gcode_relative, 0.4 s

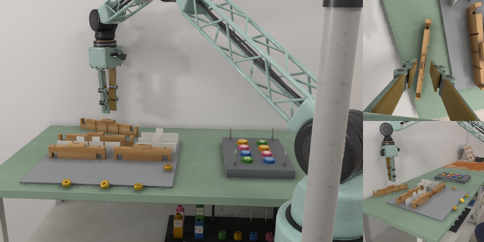R 1011 -174 115, -2 0 -100, -27 96 0, 36. Base. Camera -242 838 530, 62 -73 -29, -76 -65 0

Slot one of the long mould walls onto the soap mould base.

G91 G1 X8.2 Y3.1 Z-17.1
